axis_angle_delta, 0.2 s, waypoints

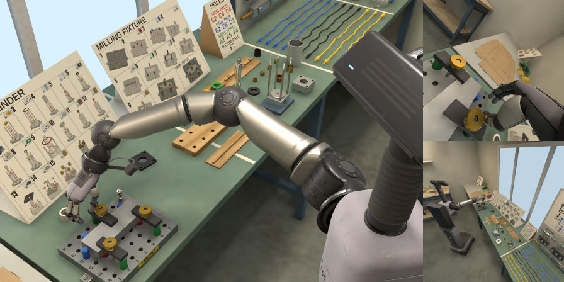R 591 -342 936, 1 0 -100, 79 62 1, 25, tips 11 26 102, 20 64 105, 5 63 105, -8 34 55. Base. Camera 423 474 1819, -12 -75 -65, -99 17 -1

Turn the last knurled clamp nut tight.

position: -1.5 -0.7 -0.2; rotation: -0.40 0.52 0.75 0.1; gripper: 3.7; thumb: -0.2 -1.3 0.2; index: 0.0 0.0 0.0; middle: 0.0 -0.1 0.0; ring: 0.0 0.0 -0.1
base: 0.0 0.0 0.0
